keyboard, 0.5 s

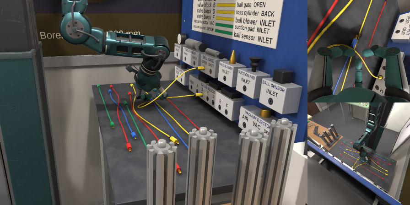R 7 339 1042, 23 75 62, 89 -41 17, 22, tips 0 -19 136, 17 10 136, -17 10 137. Base. Camera 375, 0 34 94, 100 -1 0

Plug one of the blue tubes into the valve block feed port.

> f2 s23 k5 q4 j6 x1
